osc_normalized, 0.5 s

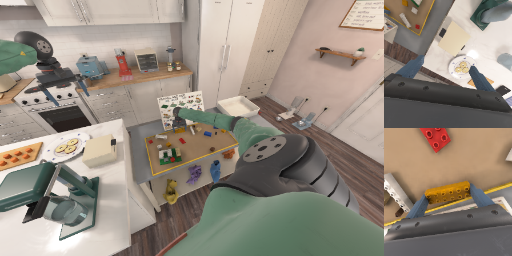R 798 -571 24, 0 0 -100, 51 86 0, 95. L 899 -36 533, 0 0 -100, 0 100 0, 110. Camera 127 -64 847, 52 -51 -69, -70 -71 1

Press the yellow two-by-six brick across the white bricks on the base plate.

[-0.004, 0.005, 0.122, 0.005, 0.005, 0.000, -0.54, 0.002, 0.000, -0.001, 0.000, 0.000, 0.000, -1.00]
